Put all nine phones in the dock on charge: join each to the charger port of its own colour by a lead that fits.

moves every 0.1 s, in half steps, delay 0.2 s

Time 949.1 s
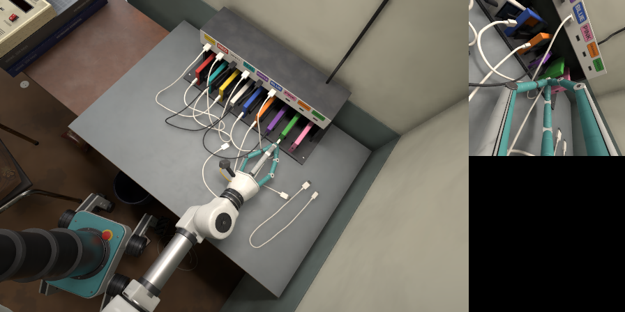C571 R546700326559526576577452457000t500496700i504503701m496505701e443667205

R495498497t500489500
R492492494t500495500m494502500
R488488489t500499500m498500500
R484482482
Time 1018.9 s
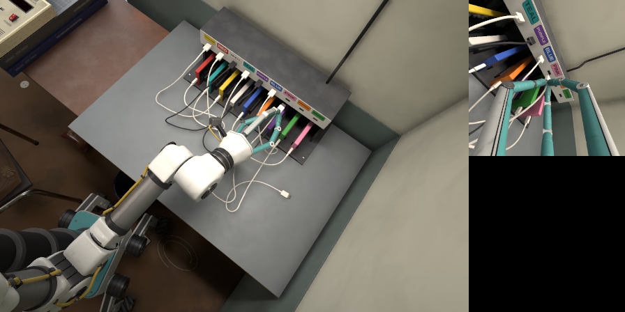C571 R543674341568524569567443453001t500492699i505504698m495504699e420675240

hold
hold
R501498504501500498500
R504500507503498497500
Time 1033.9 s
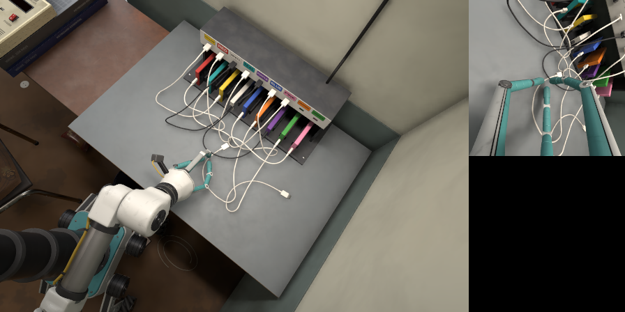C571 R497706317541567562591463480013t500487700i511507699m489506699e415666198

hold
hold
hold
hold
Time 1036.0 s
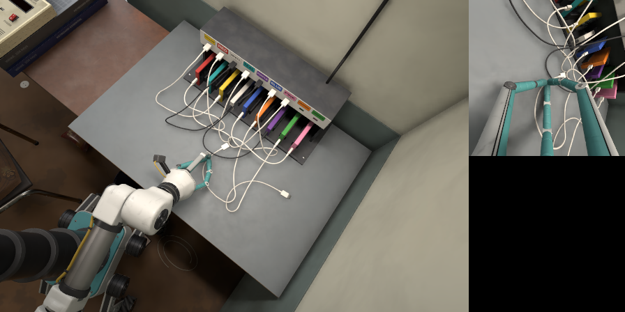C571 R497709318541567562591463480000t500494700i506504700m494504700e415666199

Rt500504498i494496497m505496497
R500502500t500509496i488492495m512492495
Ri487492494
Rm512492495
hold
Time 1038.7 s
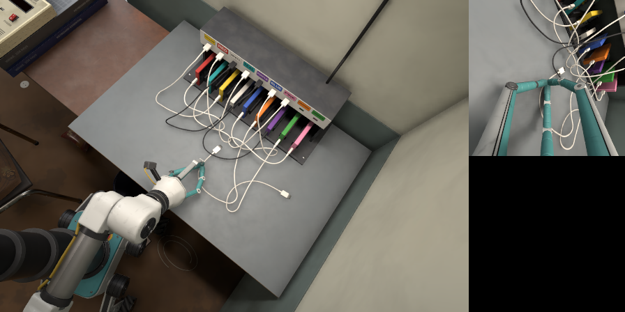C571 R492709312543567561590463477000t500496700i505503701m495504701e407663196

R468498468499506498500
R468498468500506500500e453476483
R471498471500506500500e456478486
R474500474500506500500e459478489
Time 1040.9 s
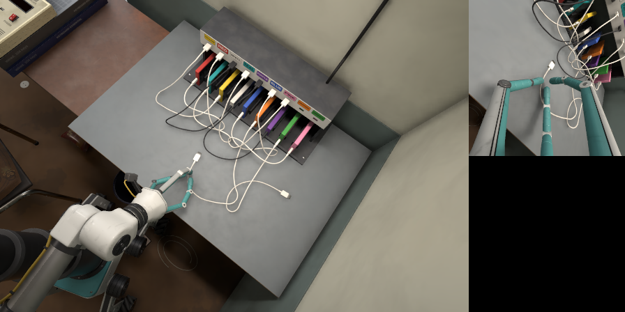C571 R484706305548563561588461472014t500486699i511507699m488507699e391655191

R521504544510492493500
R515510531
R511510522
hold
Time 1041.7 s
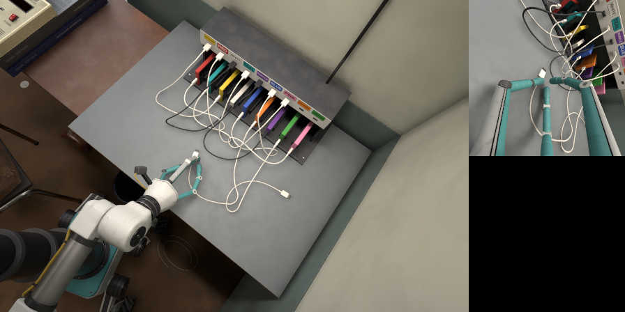C571 R489706314547556568587459474014t500487699i511507699m488507699e399660194

R498496513500474500500
R496496514500466500500
R492500509498464501500
R491502505498468501500
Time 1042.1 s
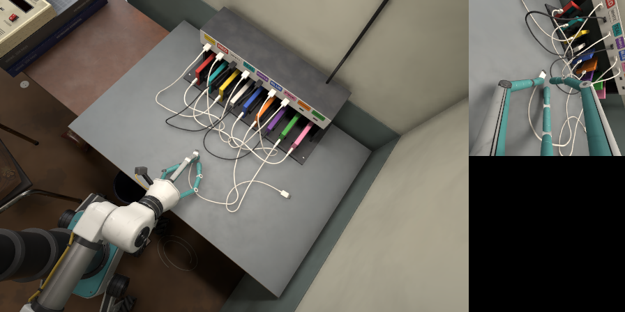C571 R489706316540556573589458483014t500487699i511507699m488507699e409659188

R491504505500474500500
R495508504500482500500
R495510504
R497510503
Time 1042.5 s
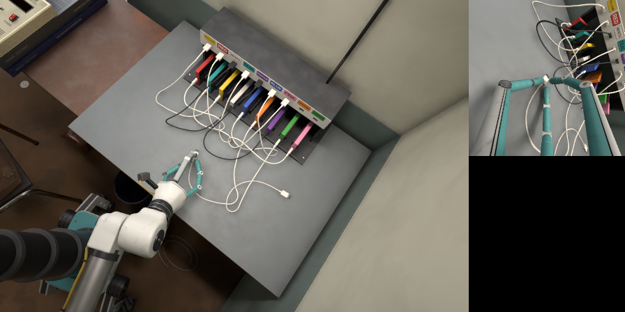C571 R487707317529556577591458496014t500487699i511507699m488507699e422656181

R497508503
R499504502
hold
hold
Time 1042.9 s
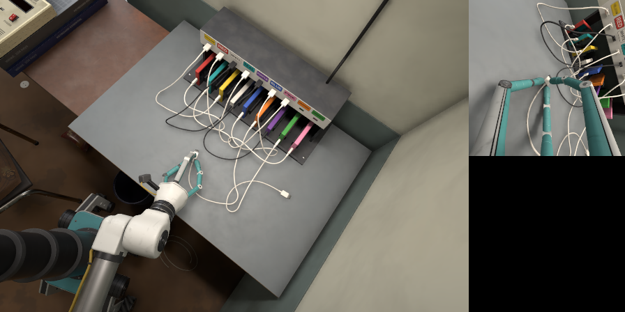C571 R487708317527556578591458498013t500487699i511507699m488507699e427655180

R498500501500498500500t500502499i498499499m503498499
R496500499500496500500t500506498i493496497m508495497
R496500499
R496500499i496497499
Rt500501500m501499500
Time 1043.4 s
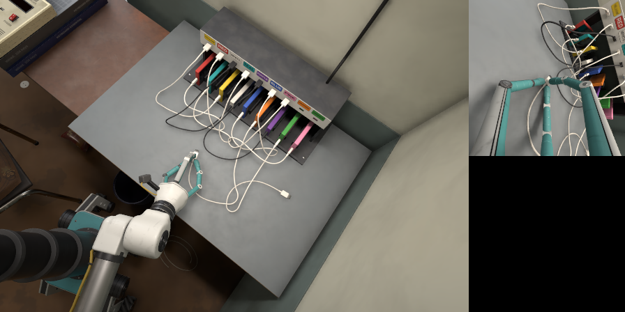C571 R487709317526556579591459499007t500490698i509505698m492505698e428655180

Rt500500501i500500501m500500501
hold
Rt500501500i499500500m501499500
Rt500502500i498499500m502499500
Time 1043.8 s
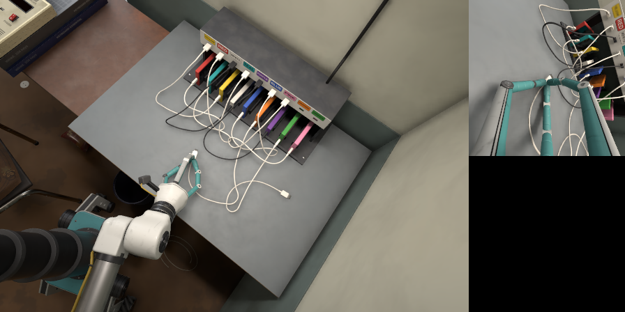C571 R486709317526556579591458500001t500492698i506503697m494503698e428654179

R499500502
Ri497499500
Rt500502499i497498499m502498499
R498502501m503498499
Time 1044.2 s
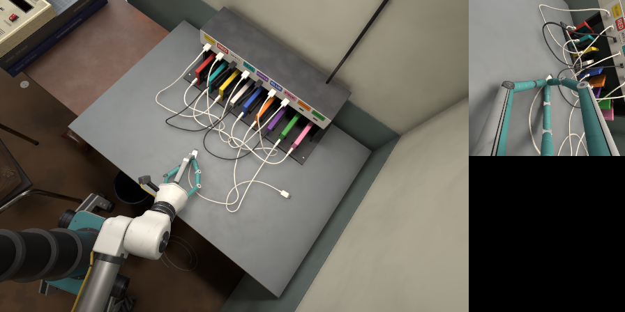C571 R486709317525556579591458500000t500493699i506503698m495503698e428654179

Ri497498499
hold
Rt500502500
hold
hold
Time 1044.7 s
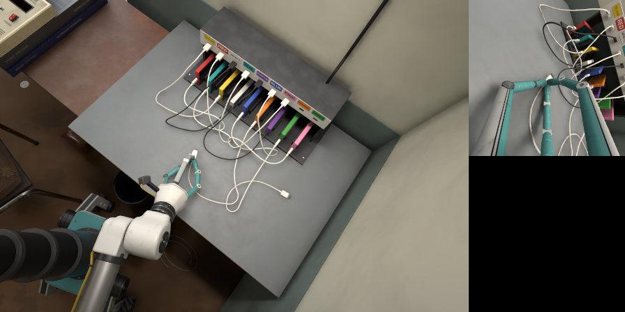C571 R486709317526556579591458500000t500494698i506503698m495503698e428654179

hold
Ri496498499
Rt500503499m503497499
Ri495497498m504497498
Rt500504499i494497498m505496498
hold
R499498502t500502499i496498499m503497499
hold
R499498504498498501500t500500499i498499499m501499500
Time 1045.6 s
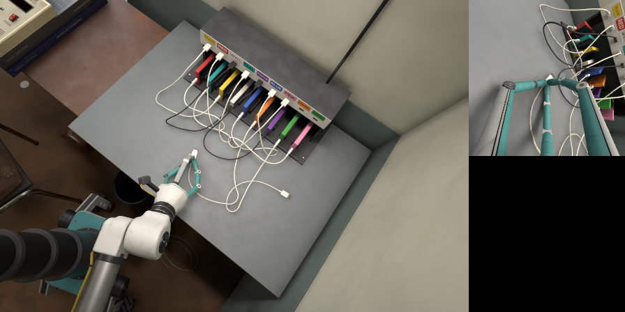C571 R486709317526556579591458500000t500494699i505503699m495503698e428654179

R499496504496496501500t500496501i502501500m497501501
R500494506492496502500t500494501i505503500m494503501
R500494506490496503500t500494501i505503501m494503501e544496500
R500494506490498503500m495502501
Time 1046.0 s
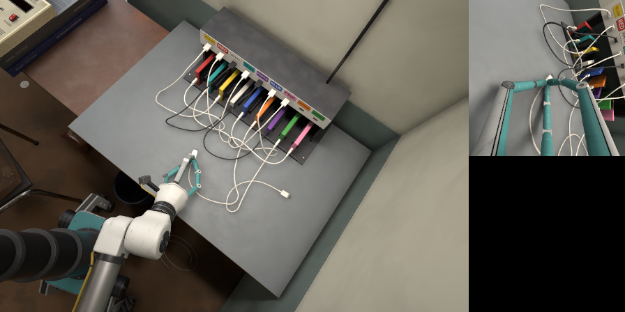C571 R486709317524557579591459502002t500492699i507504699m494504699e431654179

R499496504492500502500t500496501m498501500
R497498503494500502500
R497500503
Rt500497501
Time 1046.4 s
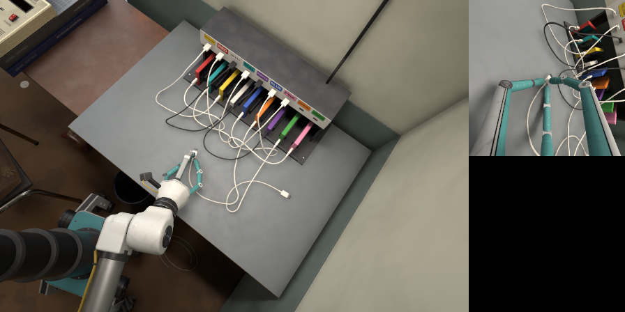C571 R486709317523561576592460504011t500488699i511506700m489506700e434654179

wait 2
Rt500499501m501499500
R499502502500498500500t500500501i499499500
Rt500503499i494497498m505497498
R499504502t500500501i499500500m501499500
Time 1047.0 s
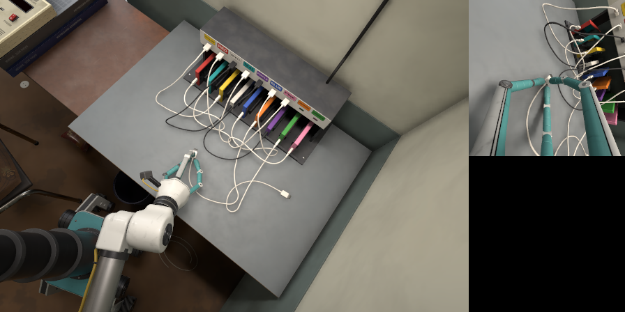C571 R486709318522562575592461505011t500488699i511506700m489506699e435654179

Rt500499500
Rt500498501
Rt500501500i498499500m501499500
Rt500503501i496497500m503498501
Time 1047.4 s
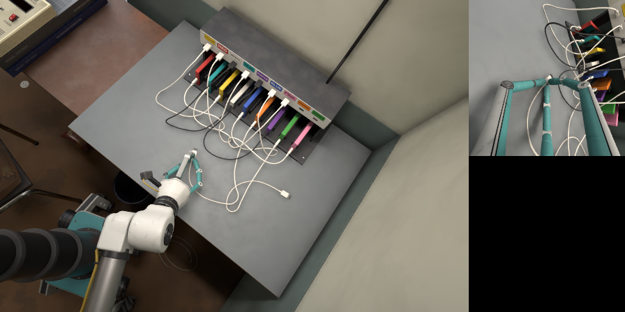C571 R486709318522562576592461506007t500491699i509505699m491505699e436654179

Ri496497500
R499502502t500499500i496497500m499500500
Rt500498500i495497500
Ri495497500
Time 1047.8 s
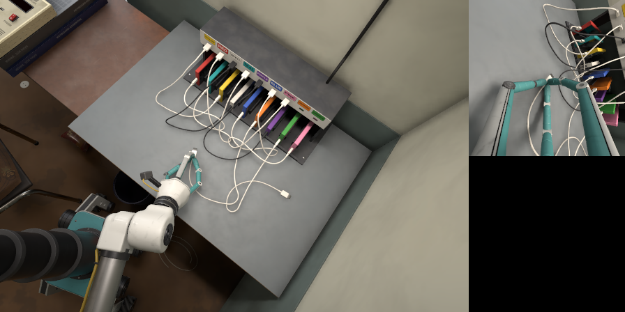C571 R486709318522562576592461506002t500493700i506503700m493505700e436654179

Ri494497499
Rt500503499i494497497m504497498
Rt500506498i491495495m508495497
hold
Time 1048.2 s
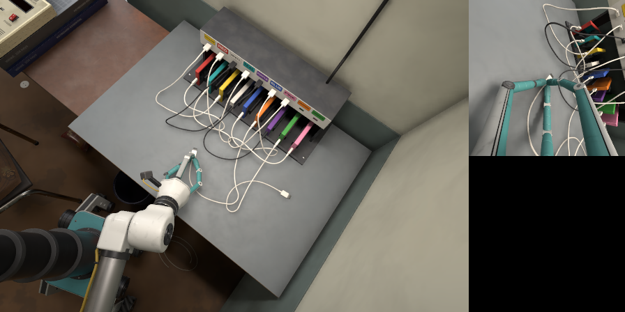C571 R486709318522562576592461506001t500492699i504502701m492505699e436654180

R498502501
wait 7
R498500501i490494496m507495497
R498498501
R498494501
R498490501
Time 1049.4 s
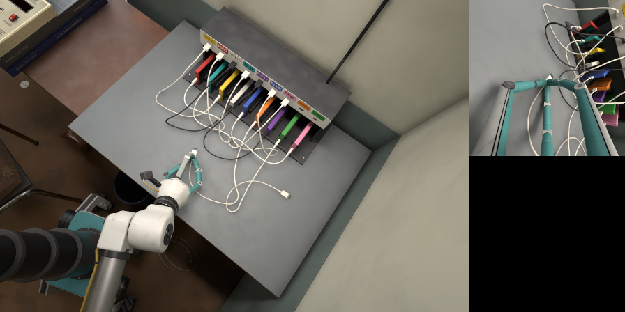C571 R486709318522562576592461506000t500493699i503502700m494505699e436654180

R498486501t500498501i498499500m500499501
R498484501i495498500m502499501
R498482501
R498480501m505497500
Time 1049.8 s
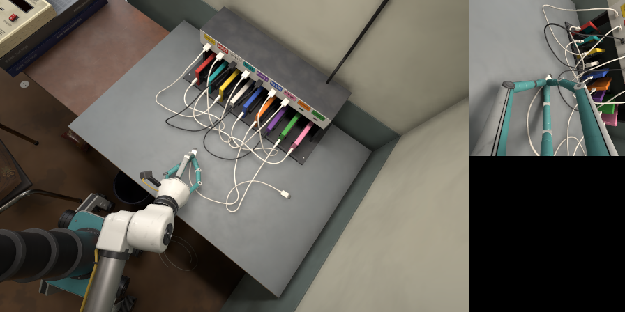C571 R486708318522562576592461506001t500491700i504502701m493504700e436654179

R498482501t500502499i498500498m502499499
Rt500506498i493497496m507496497
Rt500510497i489494494m511494495
hold
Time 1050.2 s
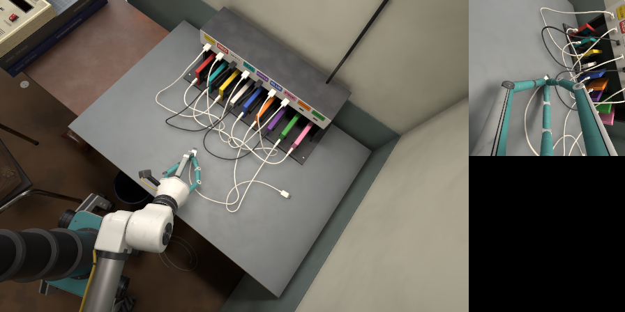C571 R486705318522562576592461506000t500491700i504501701m494503700e436654179

Rt500504499i493497497m506497498
R496504501502500499500t500502499i495498497m504498498
R497512503504500499500t500498499i501501498m499501499
R495516504506498498500t500494500i506504499m495503500
R496512501506498498500i507504500m495503500
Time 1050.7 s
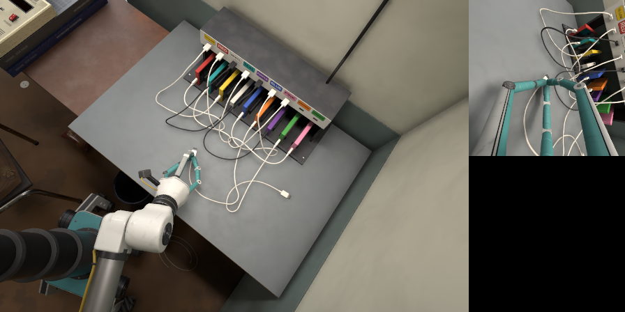C571 R486706318522561576592461505000t500492699i504502700m494503699e436654179

hold
R498502501
Rm499501500
hold
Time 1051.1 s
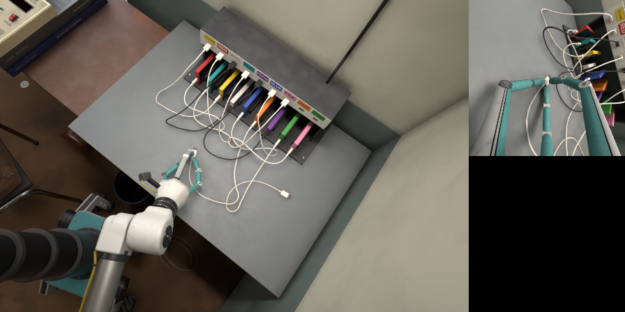C571 R485707318522559578591460505012t500487699i511506699m489506699e435654178

hold
R498502501
R500506500500498500500
R500508500
R501508502
R499504502500498500500
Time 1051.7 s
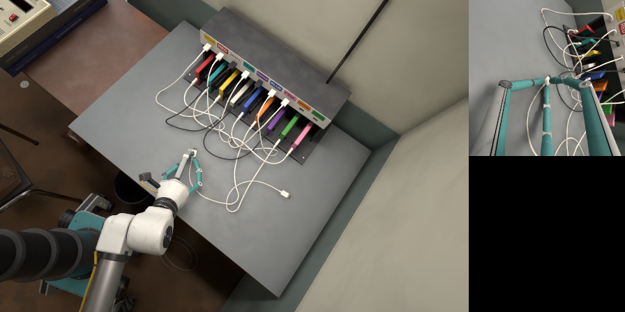C571 R486708318521559578591460506013t500487699i511506700m489506699e436653178

hold
hold
Ri499500500
R498502501t500504499i494497498m505497498
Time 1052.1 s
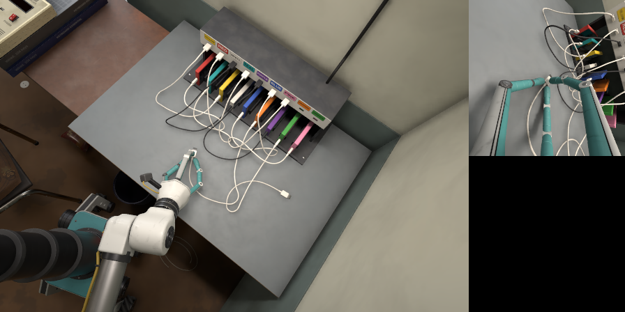C571 R486709318521559578591460506012t500488699i511506700m489507699e436653178

Rt500505498i492496497m507496497
Rm506496498
R498500501t500504499i495497498m505497498
Rt500502500i498499500m503498500
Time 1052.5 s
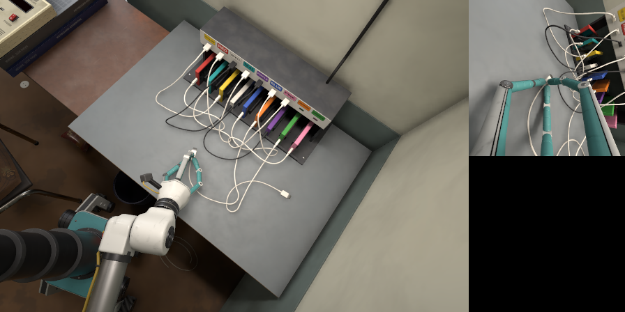C571 R486709318520559578591460506001t500492698i505503697m494504697e437653178

R498500501
Ri497499500
R500502500t500503500m504498499
Ri496498499
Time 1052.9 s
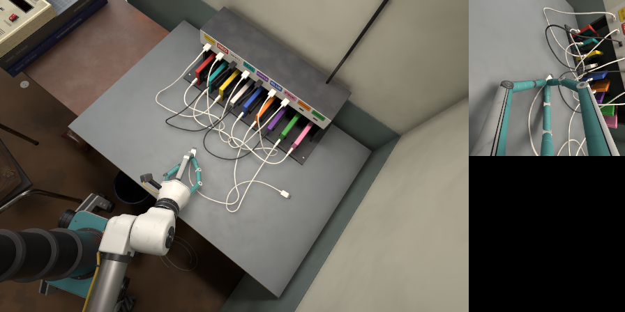C571 R486709318520559578591460506001t500492698i505503698m494504698e436653178

Rt500503499m504497498
Rt500505499i494496498m506496498
hold
hold
